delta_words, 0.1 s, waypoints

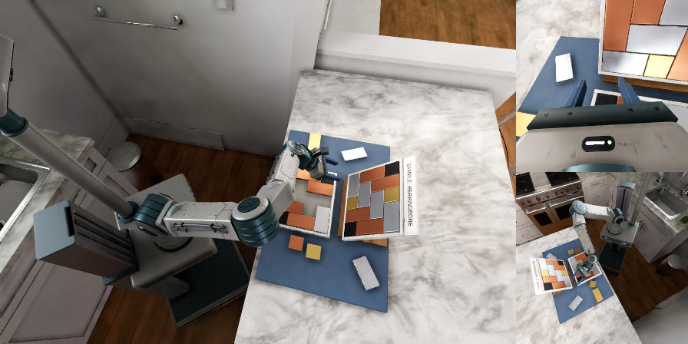R 260 899 501, 82 57 0, 0 0 -100, 59. Base. Camera 988, -4 87 49, 100 4 0

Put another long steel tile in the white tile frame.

R right 50 down 10 away 80 ccw 5 B500500500
